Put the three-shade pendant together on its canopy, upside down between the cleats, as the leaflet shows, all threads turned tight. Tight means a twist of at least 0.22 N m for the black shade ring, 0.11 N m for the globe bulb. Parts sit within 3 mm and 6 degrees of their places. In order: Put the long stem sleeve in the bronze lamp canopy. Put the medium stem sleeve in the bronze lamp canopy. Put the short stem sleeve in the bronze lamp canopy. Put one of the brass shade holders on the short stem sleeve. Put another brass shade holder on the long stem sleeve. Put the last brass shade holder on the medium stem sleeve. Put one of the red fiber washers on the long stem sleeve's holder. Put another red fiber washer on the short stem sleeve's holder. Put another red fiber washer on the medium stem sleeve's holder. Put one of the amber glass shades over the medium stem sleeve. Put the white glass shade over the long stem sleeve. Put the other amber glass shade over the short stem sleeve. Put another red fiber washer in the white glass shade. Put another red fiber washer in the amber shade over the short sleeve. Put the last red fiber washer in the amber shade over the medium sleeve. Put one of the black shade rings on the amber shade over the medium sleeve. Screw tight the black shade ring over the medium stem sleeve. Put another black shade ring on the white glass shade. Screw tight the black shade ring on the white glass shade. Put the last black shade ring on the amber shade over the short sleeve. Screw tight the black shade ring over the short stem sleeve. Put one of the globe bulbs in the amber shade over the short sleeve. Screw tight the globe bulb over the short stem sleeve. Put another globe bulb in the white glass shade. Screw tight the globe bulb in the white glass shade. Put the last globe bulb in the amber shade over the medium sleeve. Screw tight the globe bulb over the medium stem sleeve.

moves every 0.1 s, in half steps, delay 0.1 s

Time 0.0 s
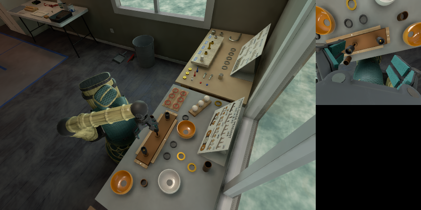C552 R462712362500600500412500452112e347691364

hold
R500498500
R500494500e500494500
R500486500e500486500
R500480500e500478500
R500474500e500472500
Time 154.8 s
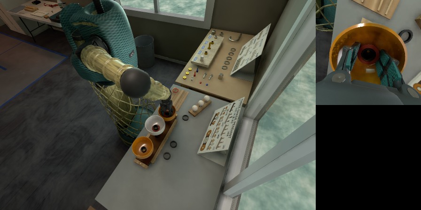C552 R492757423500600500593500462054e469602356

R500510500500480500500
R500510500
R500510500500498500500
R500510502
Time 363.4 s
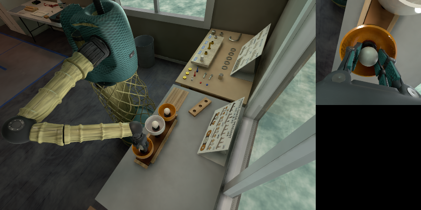C552 R450741351500600500588500453045e346628327

R504500502500606498500
R504500500500604498500
R504500500500604498500
R504500500500604498500
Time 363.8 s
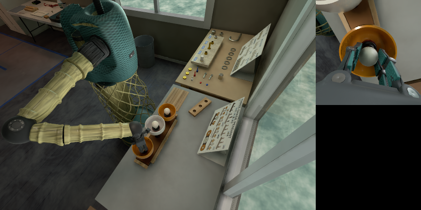C552 R450741351500600500531500405045e346629327

R504500500500604498500
R504500500500604498500
R504500500500604498500
R504500500500604498500
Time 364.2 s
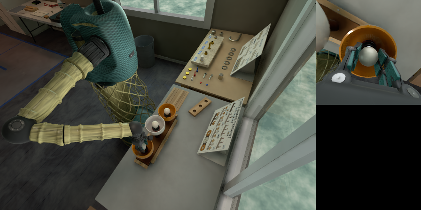C552 R450741351500600500456500410045e346629327

R504500500500604496500
R504500500500606496500
R502500500500604496500
R504500500500604496500
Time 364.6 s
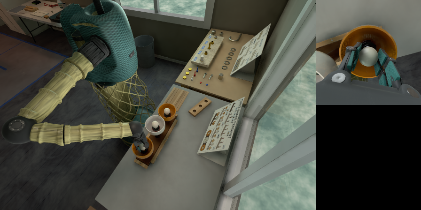C552 R450741351500600499406499466045e346629327

R504500500500604496500
R502500500500604496500
R502500500500604496500
R502500500500602496500
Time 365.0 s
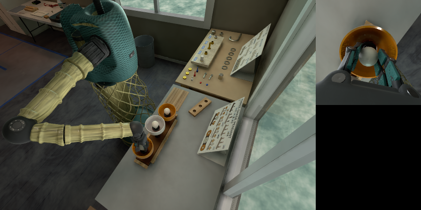C552 R450741351499600500409499541045e346629327

R502500500498594496500
R502500500498558498500
hold
hold
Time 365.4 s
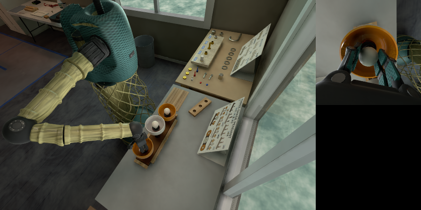C552 R450741351500600501450499587045e346630327

R502500500498500498513
hold
hold
R500500502498498500500
